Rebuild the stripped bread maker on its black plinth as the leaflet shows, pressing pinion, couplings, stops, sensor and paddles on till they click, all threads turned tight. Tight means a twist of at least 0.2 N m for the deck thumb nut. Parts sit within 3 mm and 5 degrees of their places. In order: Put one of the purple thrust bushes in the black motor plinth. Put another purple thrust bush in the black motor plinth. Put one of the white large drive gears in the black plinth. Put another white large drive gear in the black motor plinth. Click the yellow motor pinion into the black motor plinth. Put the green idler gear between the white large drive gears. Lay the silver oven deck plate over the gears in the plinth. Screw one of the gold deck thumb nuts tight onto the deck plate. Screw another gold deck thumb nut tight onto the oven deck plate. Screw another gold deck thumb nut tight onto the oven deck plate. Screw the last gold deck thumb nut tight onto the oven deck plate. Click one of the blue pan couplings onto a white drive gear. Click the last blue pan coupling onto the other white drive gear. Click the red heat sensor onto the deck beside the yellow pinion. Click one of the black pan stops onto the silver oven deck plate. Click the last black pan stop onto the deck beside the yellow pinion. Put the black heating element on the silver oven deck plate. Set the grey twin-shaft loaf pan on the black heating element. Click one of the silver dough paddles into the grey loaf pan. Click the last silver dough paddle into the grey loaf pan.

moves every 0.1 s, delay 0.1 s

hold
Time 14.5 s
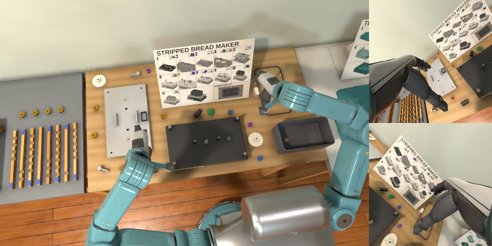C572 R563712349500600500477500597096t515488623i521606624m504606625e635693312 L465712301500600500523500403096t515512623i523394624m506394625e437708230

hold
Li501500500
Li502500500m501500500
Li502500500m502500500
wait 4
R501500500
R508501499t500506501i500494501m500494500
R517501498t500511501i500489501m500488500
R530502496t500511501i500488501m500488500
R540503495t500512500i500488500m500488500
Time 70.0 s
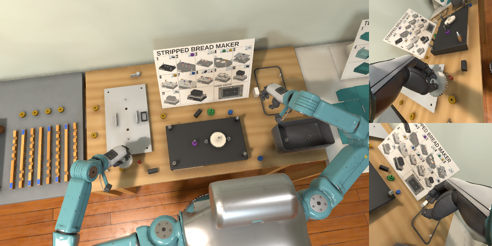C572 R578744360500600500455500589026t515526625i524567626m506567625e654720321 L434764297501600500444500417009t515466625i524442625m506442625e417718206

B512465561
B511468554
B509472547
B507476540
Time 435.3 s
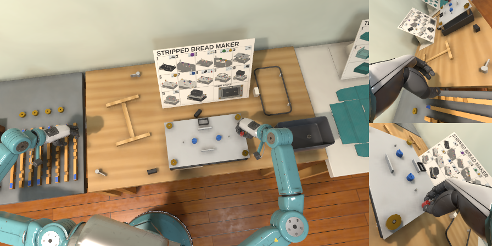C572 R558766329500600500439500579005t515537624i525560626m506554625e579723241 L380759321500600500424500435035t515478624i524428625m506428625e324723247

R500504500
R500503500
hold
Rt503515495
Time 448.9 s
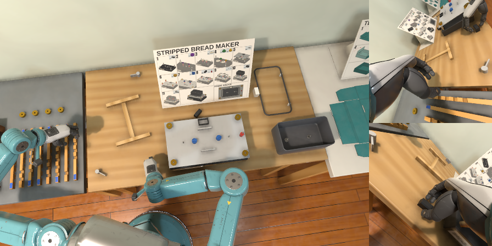C572 R461790293500600500477500597030t515524624i524569626m506570625e539726273 L380759321500600500424500435035t515478624i524428625m506428625e324723247

hold
Rt500503500i500496500m500497500
Rt500505500i500494500m500495500
Ri500494500m500495500
Rt500504500i500494500m500495500
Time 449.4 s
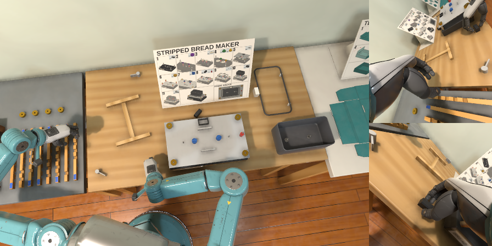C572 R461790293500600500477500597022t515528624i524564626m506565625e539726273 L380759321500600500424500435035t515478624i524428625m506428625e324723247

Rt500504500i500494500m500495500
Ri500494500m500495500
Rt500499500i499497500m500495500
Rt501504499i499496499m500498499
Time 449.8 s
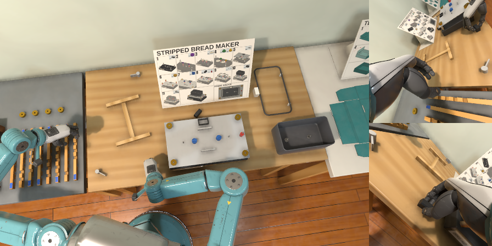C572 R461790293500600500477500597016t515529625i524559626m506560626e539726273 L380759321500600500424500435035t515478624i524428625m506428625e324723247

Rt502514496i498493497m500495497
Rt503523493i498490496m499492496
R500499500t503525491i498489495m499491495
R500491500i498488495m499490495
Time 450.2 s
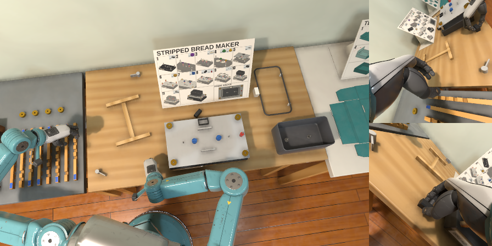C572 R461790293500600500477500597013t515532624i524559626m506560625e539726273 L380759321500600500424500435035t515478624i524428625m506428625e324723247

R501483499500499500500i498487495
R503476495500493500500t502523492
R506474491500487500500m500490496
R508476488500483500500e522480490
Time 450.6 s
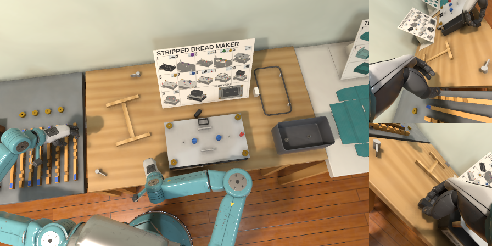C572 R462781291500600500467500595012t515532624i524559625m506560625e543720272 L380759321500600500424500435035t515478624i524428625m506428625e324723247

R508481487500482500500e523483489
R508483487500481500500e525486487
R509484486500480500500e525486485
R509484486499481500500
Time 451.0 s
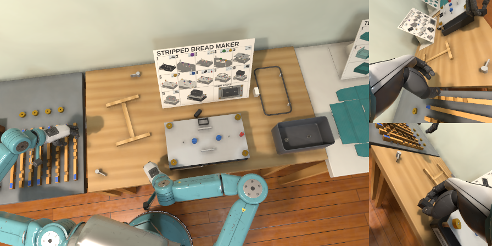C572 R466773286500600501443500582012t514532624i525559625m507560625e553713266 L380759321500600500424500435035t515478624i524428625m506428625e324723247

R509484487499481500500
R510484490499481501500
R511484494500481500500
R513484503500480500500
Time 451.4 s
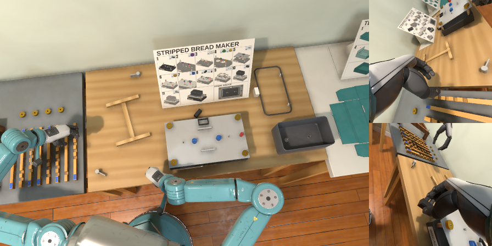C572 R470766281500600500422500563012t514532624i525559625m507560625e561709259 L380759321500600500424500435035t515478624i524428625m506428625e324723247

R516484514499480500500
R519483526499481500500
R521483534500481500500
R522484538500480500500
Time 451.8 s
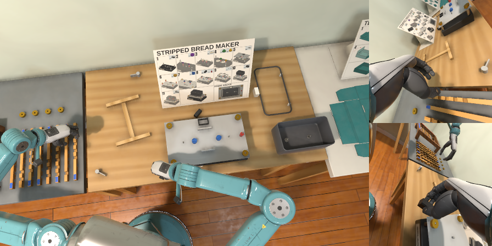C572 R478759291500600500408500539012t514532624i525559625m507560625e567709255 L380759321500600500424500435035t515478624i524428625m506428625e324723247

R522484540500480500500
R522484540500480500500
R522485539500480500500
R522487539501480499500
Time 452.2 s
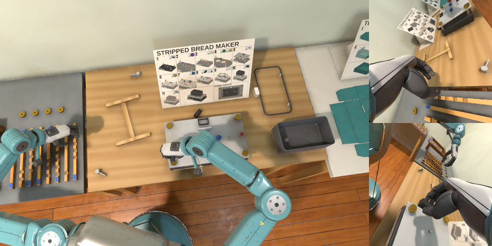C572 R487752307499600499401499511012t514532624i525558625m507560625e563714259 L380759321500600500424500435035t515478624i524428625m506428625e324723247

R522493539501481499500
R517512531501485499500e477507517
R512530521500490499500e484513511
R507533511500495499500e492515506
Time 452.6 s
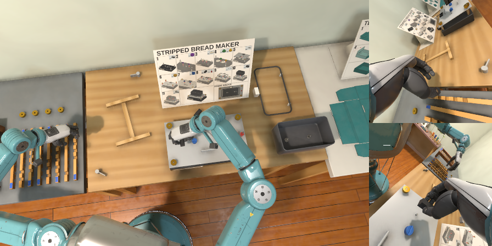C572 R495756320499600499401499489012t514532624i524558625m507560625e554718266 L380759321500600500424500435035t515478624i524428625m506428625e324723247

R503525504e498511502 L500500500
R500513500
R500504500501500500500
hold
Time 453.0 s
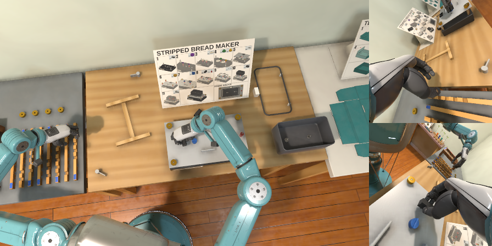C572 R495763321500600500401500487012t514532624i524558625m507560625e553721267 L380759321500600500424500435035t515478624i524428625m506428625e324723247

hold
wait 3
R499501500500502500500t504523491i497488496m499489495
R498502500500506500500
R498504500500507500500
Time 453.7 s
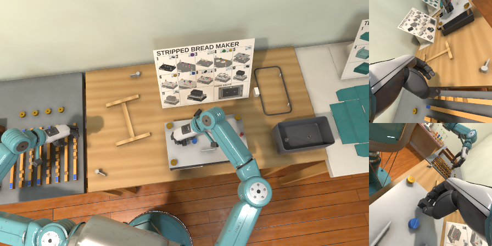C572 R495763321500600500400500491012t515532624i524559626m506560625e554721266 L380759321500600500424500435035t515478624i524428625m506428625e324723247

R499504500
R500505501
R500505500
R500504500
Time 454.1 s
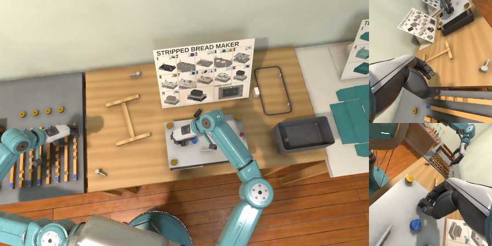C572 R495765321500600500400500494012t515533624i524559626m506560625e555722266 L380759321500600500424500435035t515478624i524428625m506428625e324723247

R500504500
R500506500
R500505500
R500503500
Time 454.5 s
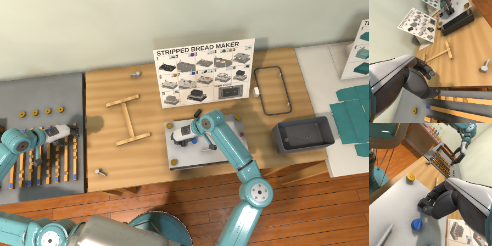C572 R495767321500600500400500494012t515532624i524559626m506560625e555723266 L380759321500600500424500435035t515478624i524428625m506428625e324723247

hold
hold
R500501500500499500500t503528488i497483493m499486493
R500501500500497500500t503530487i497482493m499485493
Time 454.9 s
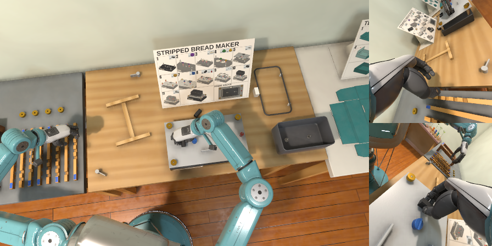C572 R495767321499600500400499494012t515533624i524559626m506560625e555723266 L380759321500600500424500435035t515478624i524428625m506428625e324723247

R500501500500496500500
R500501500500496500500
R500502500
R500504500
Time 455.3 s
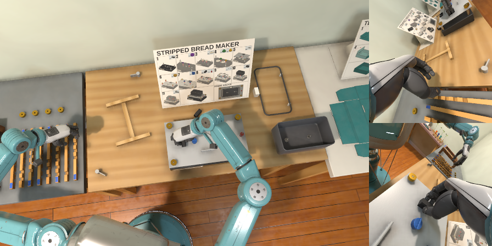C572 R495768321499600500401499489012t515532624i525558626m506560625e554723266 L380759321500600500424500435035t515478624i524428625m506428625e324723247

R500505500
R500506500
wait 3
R501506500499501499500
R501506500499502499500
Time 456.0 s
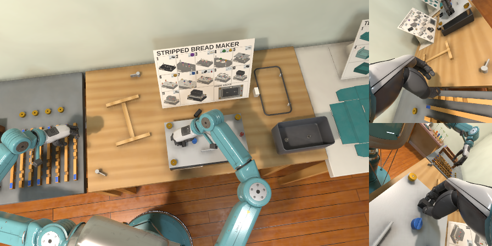C572 R495768321499600500401499489012t515532624i525558626m506560625e554724266 L380759321500600500424500435035t515478624i524428625m506428625e324723247

R500506500500503499500
R500506500500503500500
R501507500
R501509500
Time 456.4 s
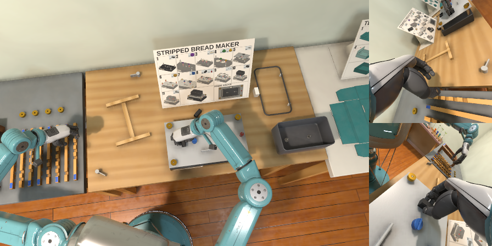C572 R495768321499600500400499493012t514532624i525558626m506560625e555724266 L380759321500600500424500435035t515478624i524428625m506428625e324723247

R501511500
R501513500
R501514501
R501516501
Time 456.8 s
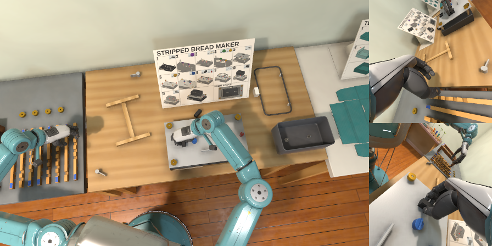C572 R495768321499600500400499493012t514532624i525558626m506559625e555724266 L380759321500600500424500435035t515478624i524428625m506428625e324723247

hold
R500501502500500500500
hold
hold
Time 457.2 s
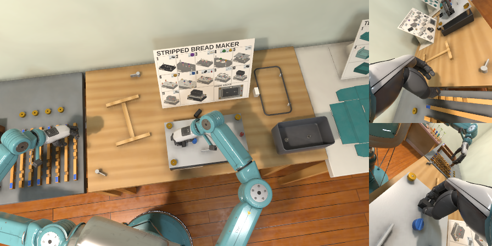C572 R495768321499600500400499493012t514531624i525557625m506559625e555724266 L380760321500600500424500435035t515478624i524428625m506428625e324723247

hold
hold
hold
R500500501500500500500
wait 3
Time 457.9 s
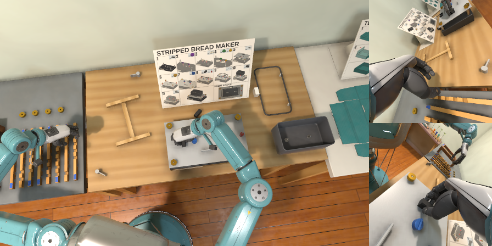C572 R495768321498600500400498493012t514531624i525557625m506559625e555724266 L380759321500600500424500435035t515478624i524428625m506428625e324723247

R500500500
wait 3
Rt504529488i496486494m500487494
Rt502514496i498494498m500494498
Rt500499500i501500500m499500500
Rt500499500i501501500m499501500
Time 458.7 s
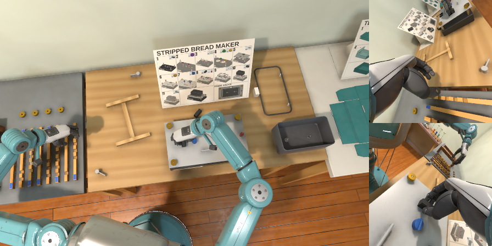C572 R495768321498600500400498493014t514530624i525558626m506559625e555724266 L380759321500600500424500435035t515478624i524428625m506428625e324723247

Rt500499500i500502500m499502500
Rt500499500i500502500m500502500
Rt500497500i500504500m500504500
Rt501495500i500508500m500506500
Rt501497500i499507500
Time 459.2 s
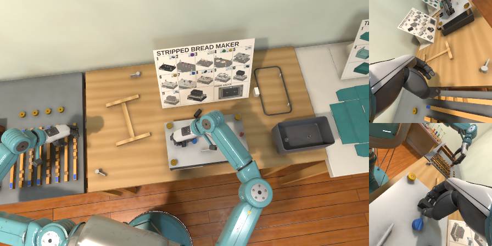C572 R495768321499600500400499493021t514527624i525562626m506563625e555724266 L380759321500600500424500435035t515478624i524428625m506428625e324723247

Rt501500500m501503500
hold
hold
R500494501
